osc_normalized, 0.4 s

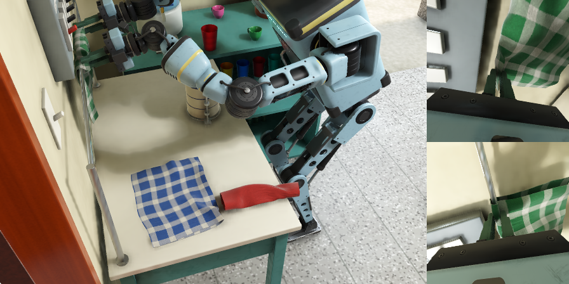R 790 -110 492, 98 0 -20, -20 0 -98, 14. L 793 97 491, 98 0 -21, -21 0 -98, 10. Base. Camera 726 1186 1145, -19 -70 -69, -96 29 -3

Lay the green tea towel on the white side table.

[-0.026, 0.000, 0.004, 0.000, 0.000, 0.000, 0.76, -0.026, 0.000, 0.005, 0.000, 0.000, 0.000, 0.79, 0.000, 0.000, 0.000]
